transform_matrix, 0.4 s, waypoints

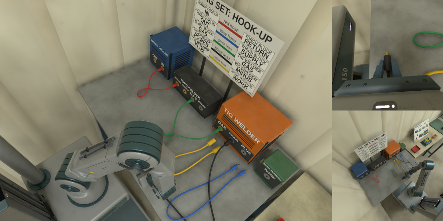R 291 -69 877, 11 71 -69, 99 -15 -1, 21. Base. Camera 80 -389 1852, 41 41 -81, 75 -66 5
matrix: 0.112 0.988 0.105 0.291 0.683 -0.154 0.714 -0.069 0.722 -0.008 -0.692 0.877; gripper: 0.021
base: 0.000 0.000 0.000

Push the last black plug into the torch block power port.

matrix: 0.145 0.979 0.140 0.313 0.675 -0.202 0.709 -0.079 0.723 -0.008 -0.691 0.919; gripper: 0.000
